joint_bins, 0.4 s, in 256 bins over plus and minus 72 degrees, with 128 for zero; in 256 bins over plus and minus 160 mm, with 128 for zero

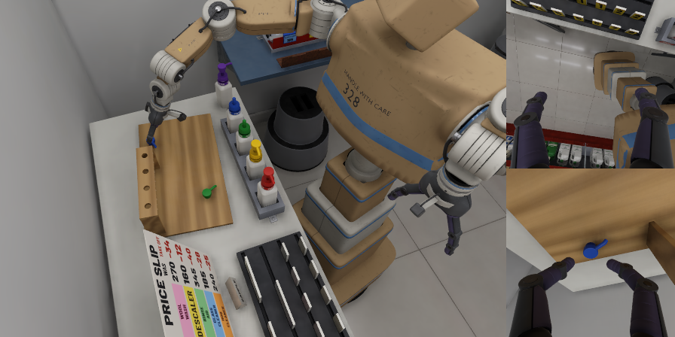R joints 93 38 -118 58 -59 -4 66, 540 -489 927, 27 -25 -93, 68 73 0, 47, tips 0 -32 146, 0 32 146. L joints 160 45 -115 132 -79 52 -99, 248 289 1206, 0 0 -100, 0 -100 0, 126, tips 0 75 146, 0 -74 147. Torso joints 566. Base. Camera 717 364 1876, -32 -46 -83, -82 57 0

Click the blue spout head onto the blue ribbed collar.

121 123 127 115 134 132 124 77 128 132 128 128 125 128 128 128 128 128 128 128 128 255 128 128 128 128 128 128 128 128 128 128
